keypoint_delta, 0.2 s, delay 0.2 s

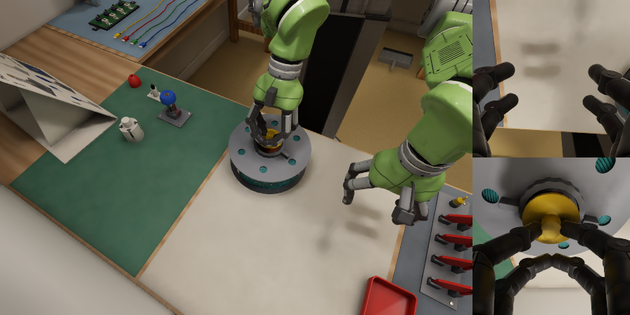R 46 462 341, -16 95 -28, 87 0 -49, 14, tips 18 -15 146, 18 15 146, -18 6 142, -18 -5 142. L 237 460 183, 0 100 0, -89 0 45, 73, tips 19 44 147, 18 -44 147, -18 -44 146, -18 44 146. Base. Camera 576, -4 85 53, 100 5 0

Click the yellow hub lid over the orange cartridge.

R499501498513501493488501507t500513494i500480492m500490495r500510495 L500500500496500502504500498t500500500i500499500m500499500r500500500 B500500500
